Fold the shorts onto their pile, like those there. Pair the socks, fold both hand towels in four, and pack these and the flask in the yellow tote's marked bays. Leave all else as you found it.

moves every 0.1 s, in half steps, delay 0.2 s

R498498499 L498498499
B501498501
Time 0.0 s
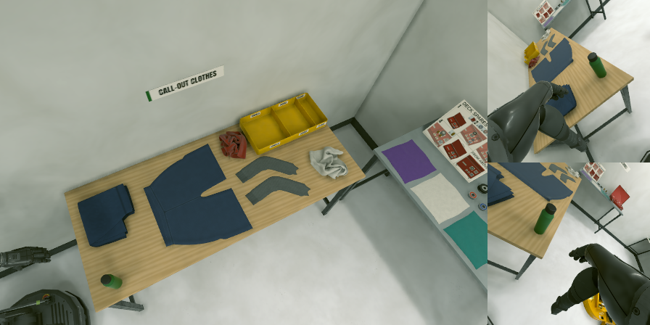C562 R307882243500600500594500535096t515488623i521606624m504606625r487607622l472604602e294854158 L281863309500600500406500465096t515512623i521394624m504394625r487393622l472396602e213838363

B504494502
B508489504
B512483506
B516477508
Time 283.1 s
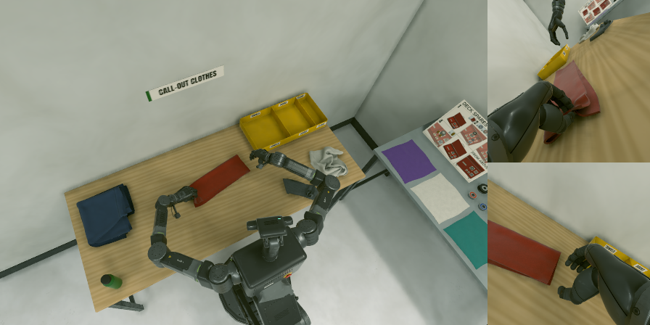C562 R532901462477597498447489584044t514518624i521577625m504577625r487577622l473579609e628873412 L442932417531592524427539444001t515458622i520441625m504441624r487444622l472443609e416877322

Ll500501500
Lt505470483l500501500
Lt502469482i492518492r500502499l500502500
Lm501510496
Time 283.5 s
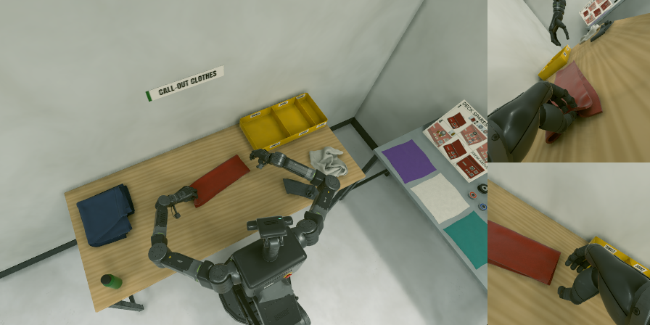C562 R532902462477597498447489584044t514518624i521577625m504577625r487577622l473579609e628873412 L442932418531592524427540444000t520458622i529444624m504442624r487445622l472444609e416877322

Li493520492
L499502497500500500500i498522491r500501500
Lm500510496
Lt503469482r500501500
hold
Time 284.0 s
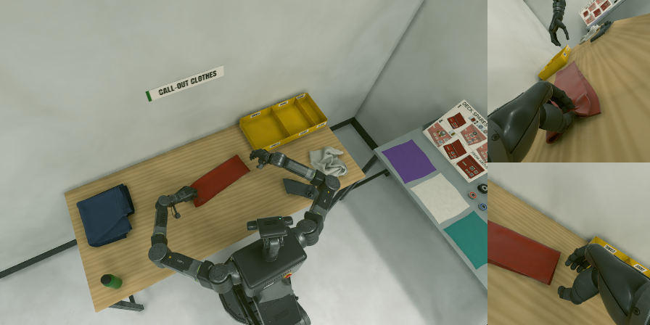C562 R532902462477597498447489584044t514518624i521577625m504577625r487577622l473579609e628873412 L442932418532592524427540444000t517457622i521442625m504443624r487447622l473445609e416877322

Li498522490m501510496r500501500l500501500
hold
L501494498499500502500
L502484497497500505500i494521491r500501500
L501468498494500508500t502468482m501511495
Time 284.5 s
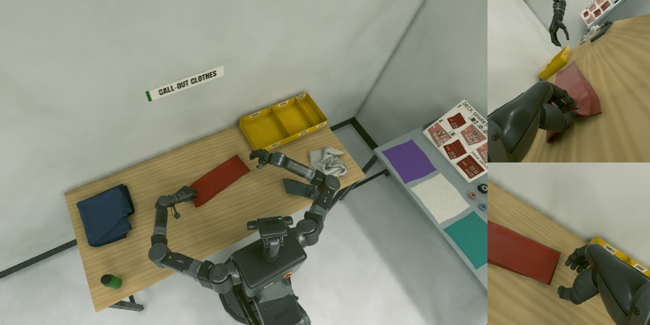C562 R532902462477597498447489584044t514518624i521577625m504577625r487577622l473579609e628873412 L442931418531592524427540444000t519457622i527443625m503443625r487447622l473446609e416877322

L502454501493500510500i496522490r500501500
L506446502491500511500i500524490
L508446503491500511500t505469482r500501500l500501500
L508446506492500512500e494452516
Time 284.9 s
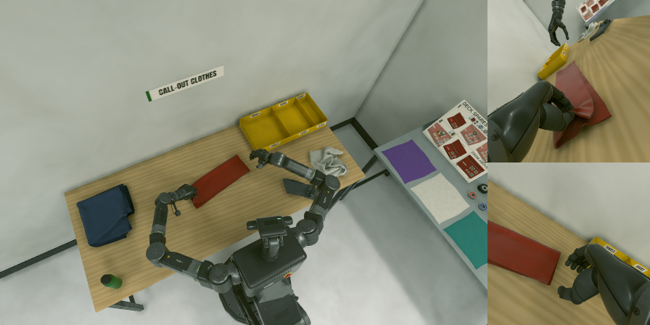C562 R532901462477597498447489584044t514518624i521577625m504577625r487577622l473579609e628873412 L442924418525595519425531442000t516455622i519441626m503443625r487448622l473446609e414871322

L510448507491500513500t503468481m502511495r500501500l500501500
L513448509491500513500r500501500
L518448509491500511500
L516458508492500509500i496524489
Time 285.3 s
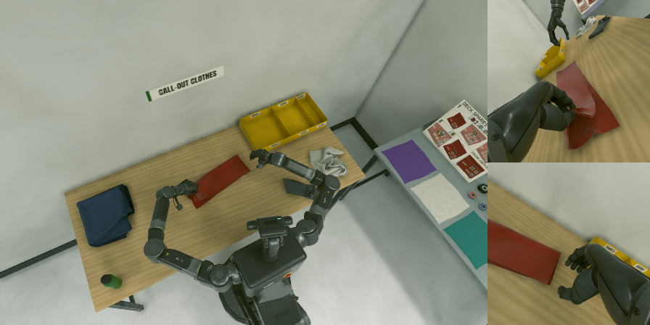C562 R532902462477597498447489584044t514518624i521577625m504577625r487577622l473579609e628873412 L445912420515598512422520441000t518456622i523442626m504444625r487449622l472447609e414861325

L513468506494500508500
L508482503
hold
hold
